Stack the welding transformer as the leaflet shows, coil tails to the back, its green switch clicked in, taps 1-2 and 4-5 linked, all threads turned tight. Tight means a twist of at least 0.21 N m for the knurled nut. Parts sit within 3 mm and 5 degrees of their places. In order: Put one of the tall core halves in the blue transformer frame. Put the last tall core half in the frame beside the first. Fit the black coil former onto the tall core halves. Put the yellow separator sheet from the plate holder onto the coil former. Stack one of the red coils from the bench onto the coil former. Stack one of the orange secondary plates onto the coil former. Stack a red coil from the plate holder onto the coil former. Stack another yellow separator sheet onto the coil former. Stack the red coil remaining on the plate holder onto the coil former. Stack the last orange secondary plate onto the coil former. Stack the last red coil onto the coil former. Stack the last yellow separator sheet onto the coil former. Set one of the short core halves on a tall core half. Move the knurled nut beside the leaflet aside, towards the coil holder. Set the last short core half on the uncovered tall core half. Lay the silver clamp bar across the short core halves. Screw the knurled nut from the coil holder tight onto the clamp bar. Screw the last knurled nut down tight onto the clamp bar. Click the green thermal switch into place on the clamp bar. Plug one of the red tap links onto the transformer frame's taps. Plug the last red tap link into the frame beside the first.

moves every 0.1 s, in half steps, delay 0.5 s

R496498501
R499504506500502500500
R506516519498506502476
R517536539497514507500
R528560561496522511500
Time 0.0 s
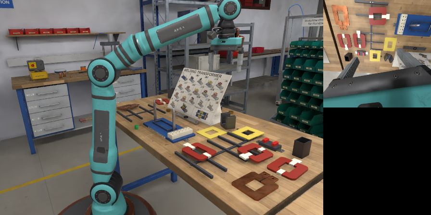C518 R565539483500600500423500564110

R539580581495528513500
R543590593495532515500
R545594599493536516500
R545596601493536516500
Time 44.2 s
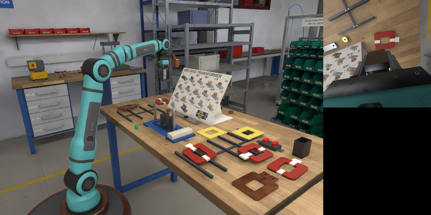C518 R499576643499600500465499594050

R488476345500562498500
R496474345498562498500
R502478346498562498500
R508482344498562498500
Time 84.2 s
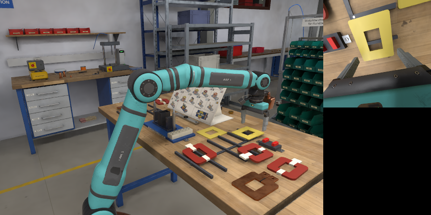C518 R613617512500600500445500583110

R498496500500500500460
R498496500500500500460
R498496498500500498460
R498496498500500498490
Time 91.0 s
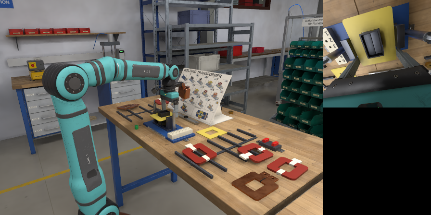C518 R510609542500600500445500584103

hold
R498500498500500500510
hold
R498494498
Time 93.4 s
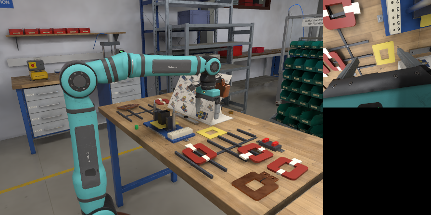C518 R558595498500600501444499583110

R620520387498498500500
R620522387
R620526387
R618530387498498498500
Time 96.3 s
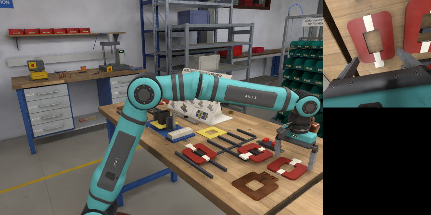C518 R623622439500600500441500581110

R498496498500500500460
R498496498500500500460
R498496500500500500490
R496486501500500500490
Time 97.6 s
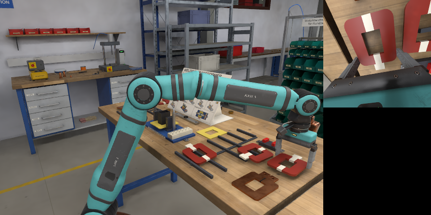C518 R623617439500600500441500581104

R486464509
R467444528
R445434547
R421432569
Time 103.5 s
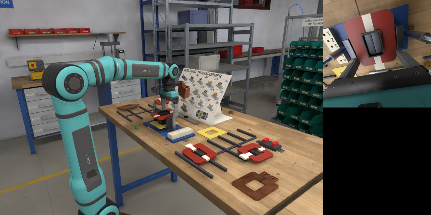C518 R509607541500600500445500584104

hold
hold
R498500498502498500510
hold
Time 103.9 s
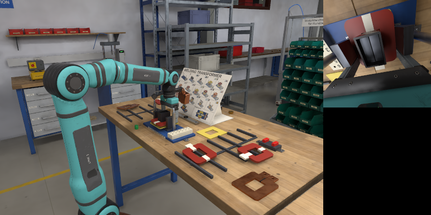C518 R509615542500600500445500584104

hold
hold
R500494500
R500478500
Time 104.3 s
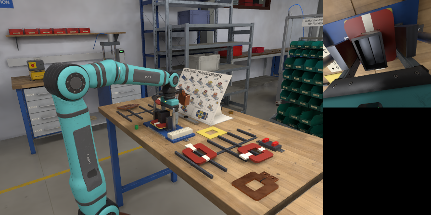C518 R509616541500600500445500583104

R500456498
R499418496
R503388487
R523382458
R546400420
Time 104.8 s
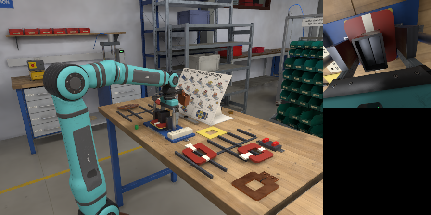C518 R509616542500600501444499583110

R565434387498502500500
R575460368
R579484361
R581496359
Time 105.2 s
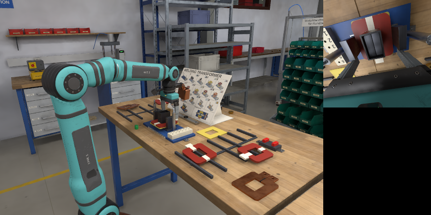C518 R510602541500600501444499583110

R581506359
R581512359
R581514357
R581516357
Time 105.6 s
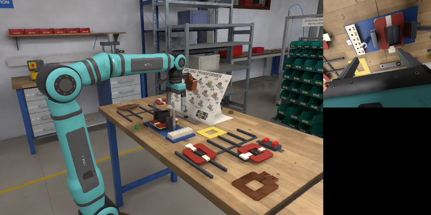C518 R521591522500600501445499584110

R581518357
R581518359
R581518359
R581518359
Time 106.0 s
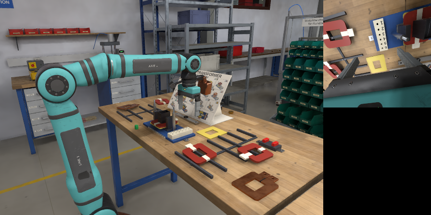C518 R535591499499600501445499584110

R581518357
R581518357
R581522357
R581524359
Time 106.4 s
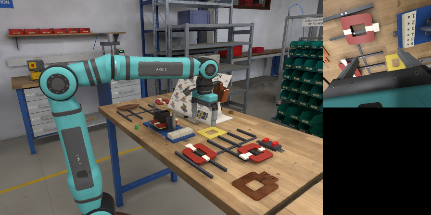C518 R549594476499600501445499584110

R579530361
R578536364
R573548371
R564556385498502498500
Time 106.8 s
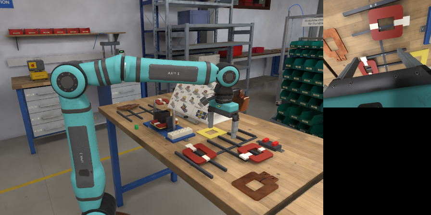C518 R563597452500600501445499584110

R545558416
R525552449
R511534477
hold
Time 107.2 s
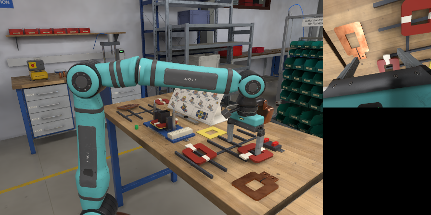C518 R577603429500600501445499584110

hold
hold
hold
hold
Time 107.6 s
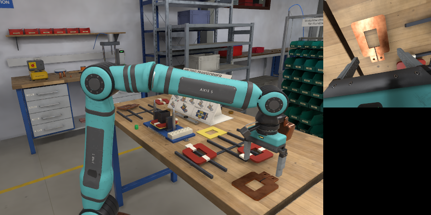C518 R584612415500600501446499584110

hold
R496498501
hold
hold
hold
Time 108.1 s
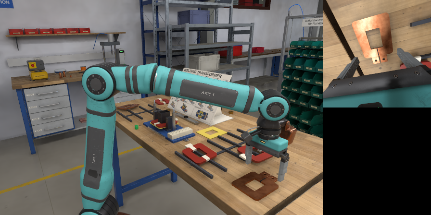C518 R585613415500600500446500584110

R498512500
R496526501
R496542501
R496548501
R498540500
R498528498
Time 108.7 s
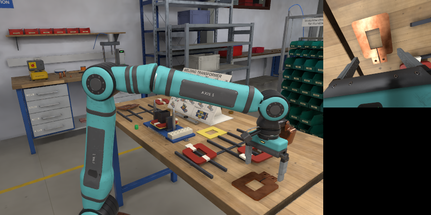C518 R585614415500600500446500584110

R498512498
hold
hold
hold
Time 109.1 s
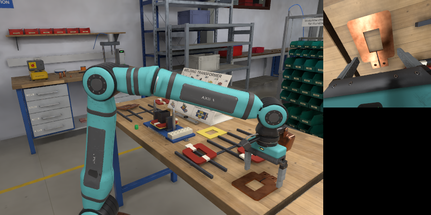C518 R585622415500600500446500584110

R498498500500500500460
R498498500498500500460
R498498500500500500460
R498498500500500500490
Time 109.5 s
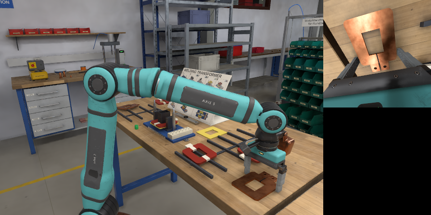C518 R585624415500600500446500584110

R498488500500500500490
R496470501500500500490
R496452501
R496440499
R498446498
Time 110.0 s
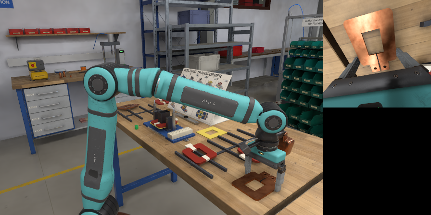C518 R585624415500600500446500584104

hold
hold
hold
hold
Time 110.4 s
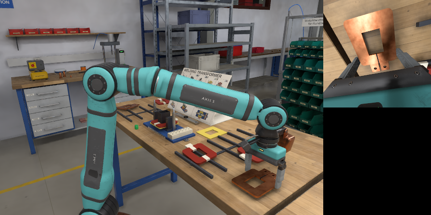C518 R584618415500600500446500584104

R493478506498496500500
R487462513498488500500
R468442538498470500500
R449434563500452500500
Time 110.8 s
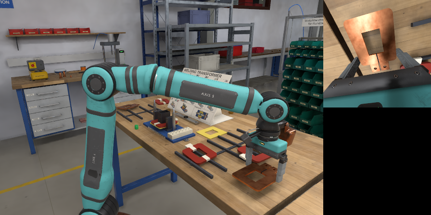C518 R585615415500600500446500584104

R428432590500432502500
R415436605500420502500
R407444615500410502500
R404450620500408502500
R402456622500406502500
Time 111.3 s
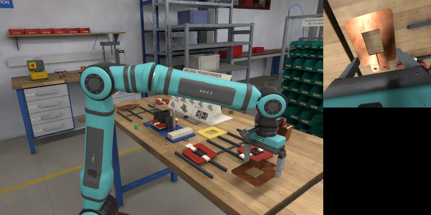C518 R582609419500600500438501578104

R401460623500406502500
R401462625500404502500
R401464623500404502500
R401464625500404502500
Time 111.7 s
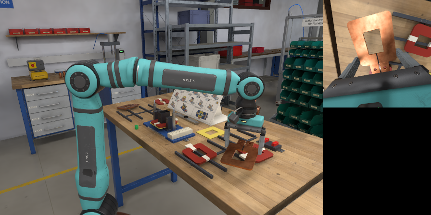C518 R568600436500600499409501541104

R401464623500404502500
R401464625500404500500
R401464625500404500500
R401464625500406500500
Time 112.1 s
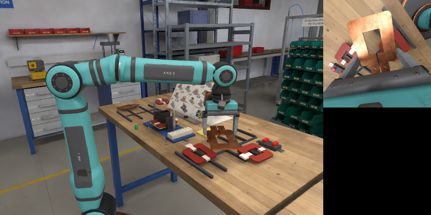C518 R552594457500600499401500486104

R401464623500406502500
R401466623500404502500
R401470625500404502500
R401476625502402500500
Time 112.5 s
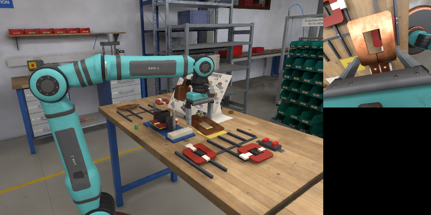C518 R535589478500600499424500435104

R401484627502402500500
R403500624502404500500
R406518620500408500500
R425550595500428502500
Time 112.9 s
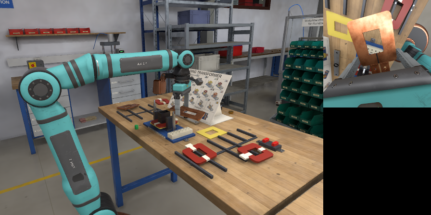C518 R519584499500600499471499404104

R447572565500450502500
R473572533502474502500
R487556513502488500500
R495530503
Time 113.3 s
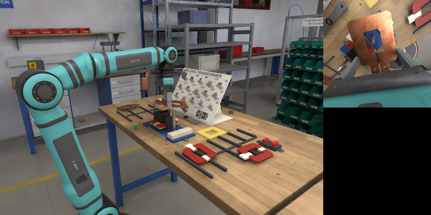C518 R502582520500600499528499404104

R498512500
hold
hold
R500500498508500488500
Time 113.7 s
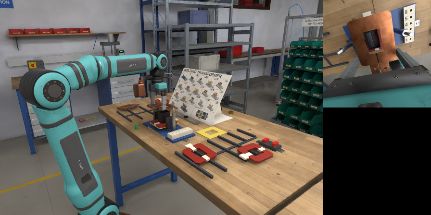C518 R494594531499600499554500416104

R500506498514500478500
R498508498517500476500
R497508497514500480500
R500508498
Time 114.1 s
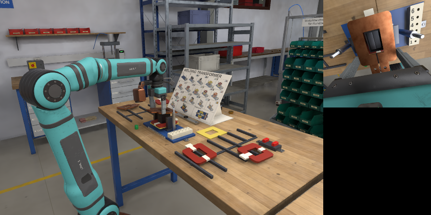C518 R494597531500600500555500416104

R500508498505500493500
hold
hold
hold
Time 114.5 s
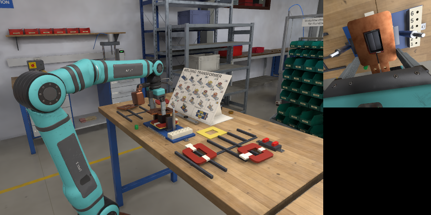C518 R494599531510599506555500416104

hold
hold
hold
hold
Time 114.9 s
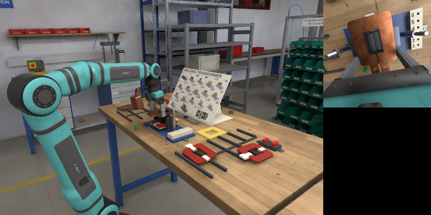C518 R494601531514599509555500416104

R500494498502500498500
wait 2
R500512498
R500530498
R500548498
R498554498
R498548498
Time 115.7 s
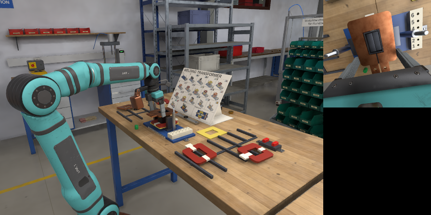C518 R494601531514599509555500416104

R498536498
R498518498
hold
hold
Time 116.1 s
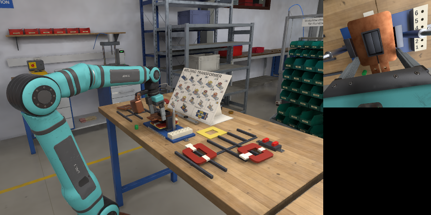C518 R494608531514599509555500416104

R500496498
hold
hold
R500498498500500500510
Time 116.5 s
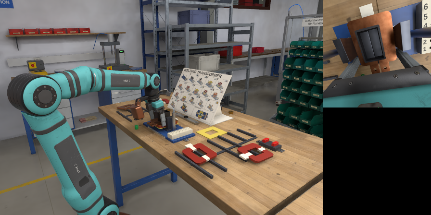C518 R494613531514599509555500416104

hold
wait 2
R498490498
R498472500
R498438500
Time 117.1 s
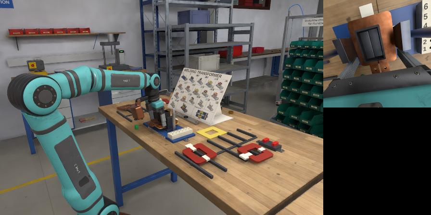C518 R494613531514599509555500416110

R500400500
R517388484502516502500
R548400458506544507500
R579432433509574512500
R600462416510594516500
R608484406510602518500
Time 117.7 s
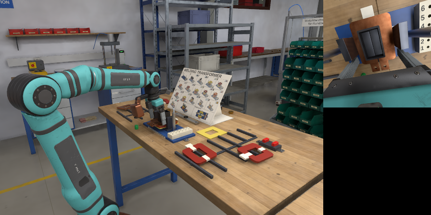C518 R494608531514599509555500416110

R611498403510606516500
R613506403508608517500
R613510403506608517500
R615514402504608518500
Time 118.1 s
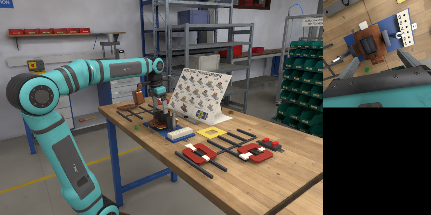C518 R502592525512599509530505405110

R615516402502608516500
R613516403500608516500
R613516403500608516500
R613516403498606517500
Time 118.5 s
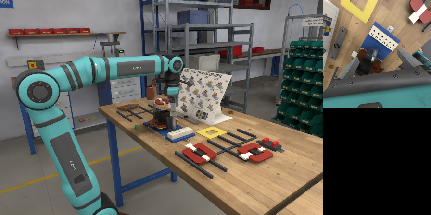C518 R521592509506599509469511406110

R613518403495606515500
R613520403493606516500
R613520403493608516500
R613524403493608516500
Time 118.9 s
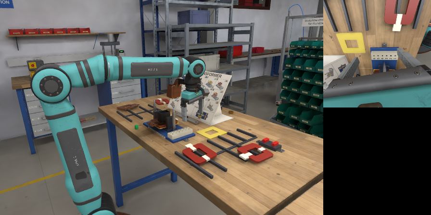C518 R540594493501600509418506443110

R611528403491608516500
R608534406489604515500
R603542411489598515500
R586546425490582512500
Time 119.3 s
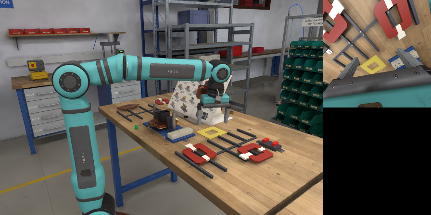C518 R560597477495600508400495501110

R558548448492556508500
R530536471495532503500
R511522487
hold
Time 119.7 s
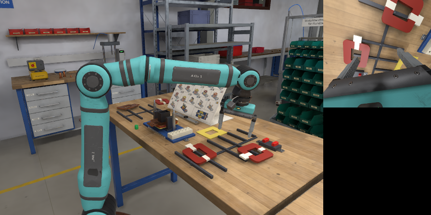C518 R579602461490599508421487560110

hold
R498498500
hold
hold
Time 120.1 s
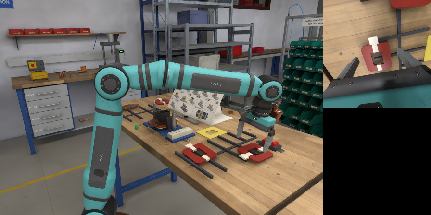C518 R589609453488599508445487582110

hold
hold
R496496501
hold
hold
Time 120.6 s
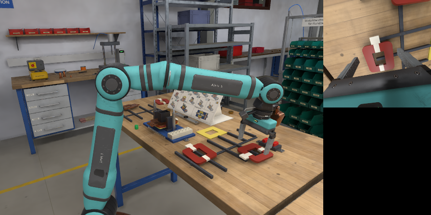C518 R589610453488599507446487583110

hold
R494512501
R493528504
R491546504
R493552504
R493544504
R494528501
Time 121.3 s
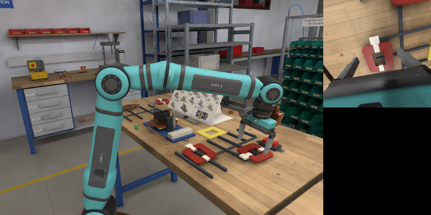C518 R589610453488599507446487583110

R496512501
hold
R498500500
R498498500500500500460
